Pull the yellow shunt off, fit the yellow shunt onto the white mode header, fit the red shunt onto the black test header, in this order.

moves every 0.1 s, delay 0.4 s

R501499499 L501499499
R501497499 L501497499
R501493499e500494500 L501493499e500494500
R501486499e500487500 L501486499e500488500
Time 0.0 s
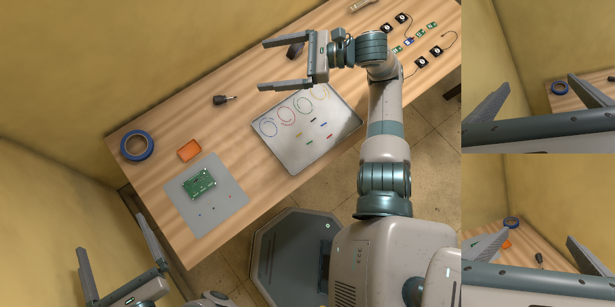C574 R528672364410542511513503599128e638709379 L440668254451532581586501551128e497727199

R501478498e500480500 L501479498e501480500
R501471498e500473500 L501472498e500474500
R501465498e498468502 L501466498e499468501
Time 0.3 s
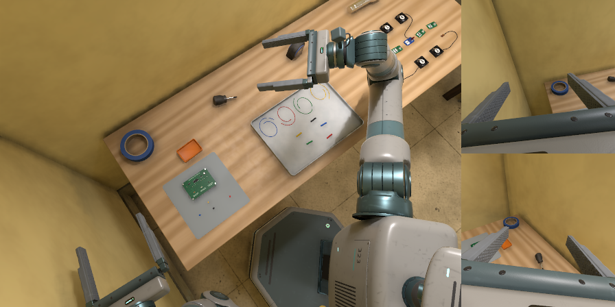C574 R528672364410542511513503599128e638709379 L440668254451532581586501551128e497727200

R501463499e498466502 L501463499e498466501
R501465499e499467501 L501465499e499467501
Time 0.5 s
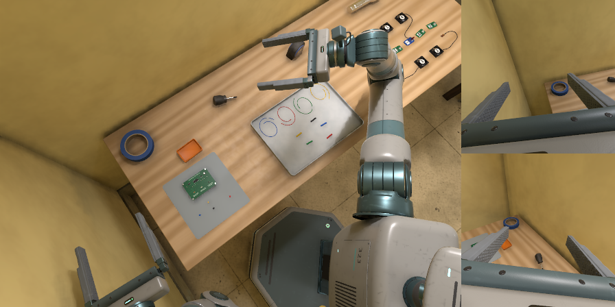C574 R528671364410542511513503599128e637707379 L440666254451532581586501551128e497726200

R501466499e499468501 L501466499e499468501
R501469498e500470500 L501469498e500471501
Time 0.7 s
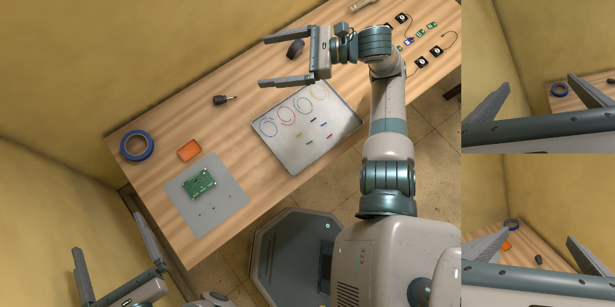C574 R528667364410542511513503599128e637703379 L440663254451532581586501551128e497722199

R501470498e500471500 L501470498e500471500
R501470498e500471500 L501470498e500472500
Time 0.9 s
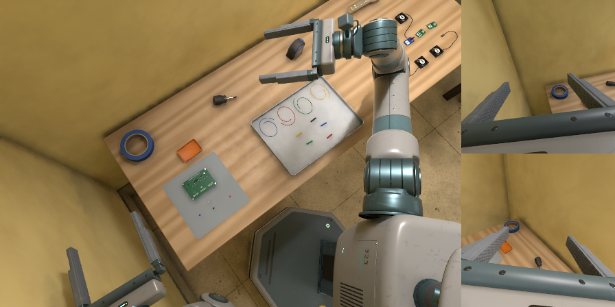C574 R528661364410542511513503599128e637698379 L440657254451532581586501551128e496716200

R501470499e500471500 L501470499e500472500
R501470499e500472500 L501470499e500472501
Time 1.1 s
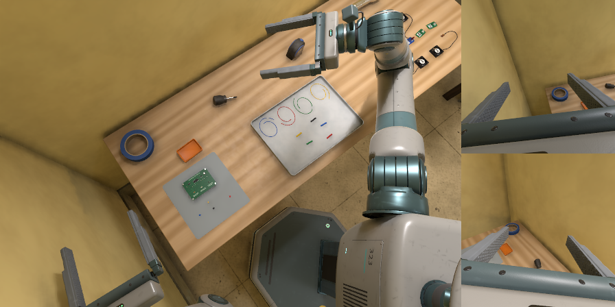C574 R528656364410542511513503599128e637693379 L440652254451532581586501551128e496711200

R501471499e500472500 L501471499e500472501
R501472498e500473500 L502472499e501473501
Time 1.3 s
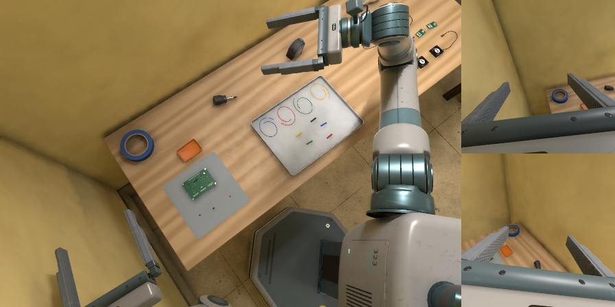C574 R528651364410542511513503599128e637688379 L440647254451532581586501551128e496706200

R501472498e501473500 L502472498e501473500
R501471498e501473499 L501471498e501473500
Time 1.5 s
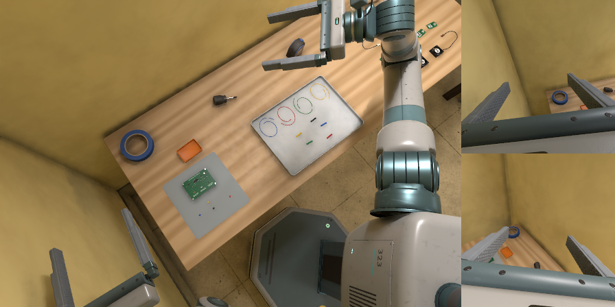C574 R528646364410542511513503599128e637683379 L440642254451532581586501551128e496702200

R501470499e501472499 L501470498e501472500
R501471499e502473498 L501472499e502473500
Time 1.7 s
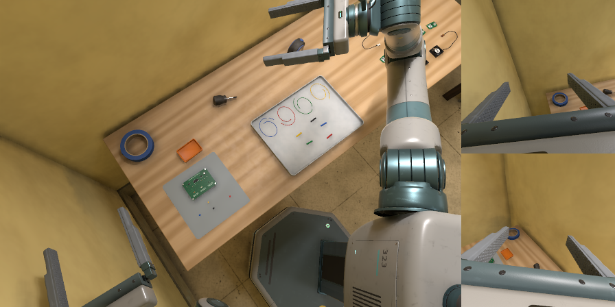C574 R528642364410542511513503599128e637679379 L440638254451532581586501551128e496697200

R501476499e504476497 L501477499e503477499
R501483498e503483497 L501484499e502484499
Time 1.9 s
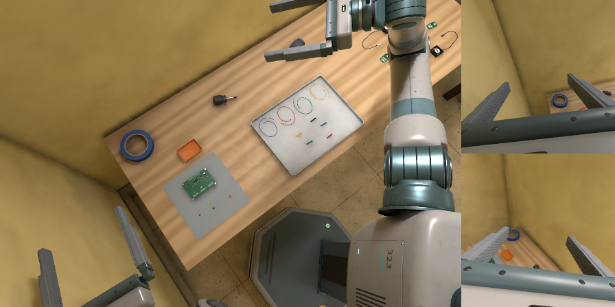C574 R528638364410542511513503599128e637674379 L440634254451532581586501551128e496693200

hold
hold
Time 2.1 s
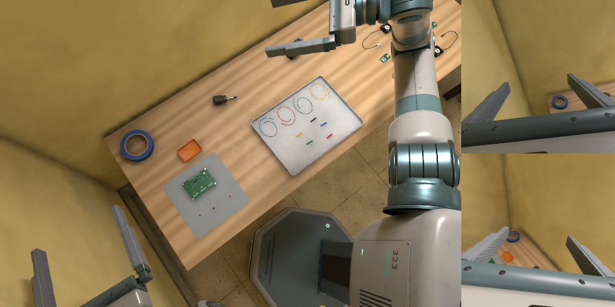C574 R528633364410542511513503599128e637670379 L440629254451532581586501551128e496689200

hold
hold
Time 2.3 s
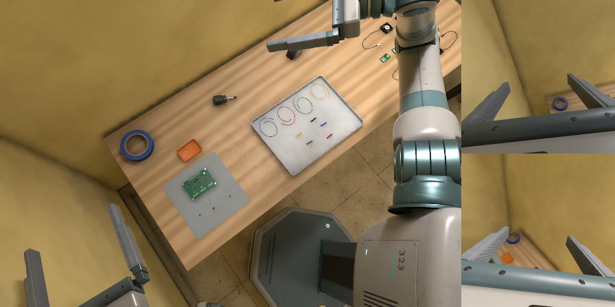C574 R528629364410542511513503599128e637666379 L440625254451532581586501551128e496685200

R502498499
hold
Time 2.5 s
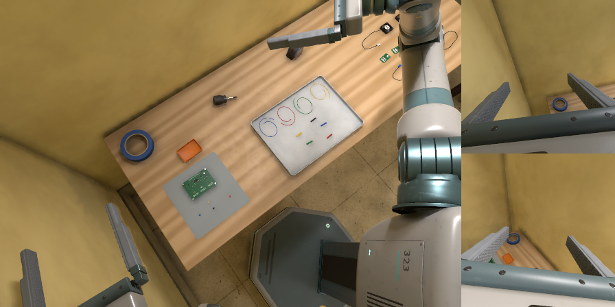C574 R528627364410542511513503599128e638664379 L440624254451532581586501551128e497683199

hold
hold
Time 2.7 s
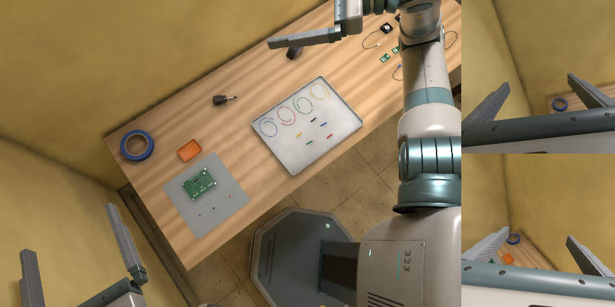C574 R528627364410542511513503599128e638664379 L440623254451532581586501551128e497683199

Re492505501
Re486509501
Re481512502
Re479513502
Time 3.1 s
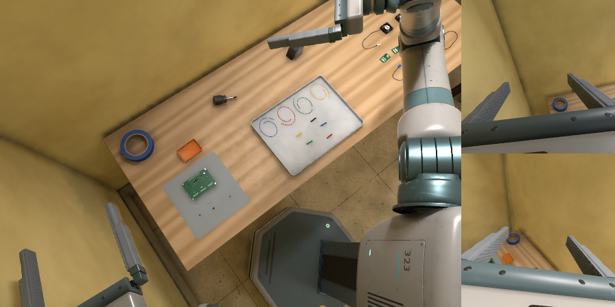C574 R528627364410542511513503599128e638664379 L440623254451532581586501551128e497683199

Re478513501
Re477512501
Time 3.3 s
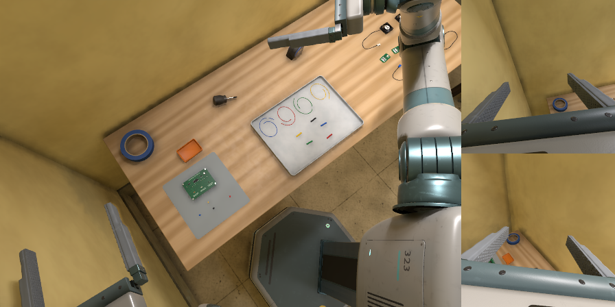C574 R528627364410542511513503599128e637664379 L440623254451532581586501551128e497683199

Re477512501
Re477511501
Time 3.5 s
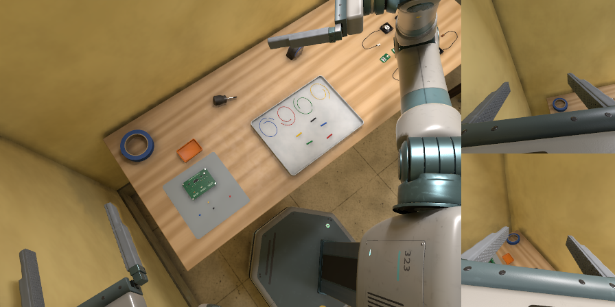C574 R528627364410542511513503599128e634666379 L440623254451532581586501551128e497682199

Re476511500
Re476511500
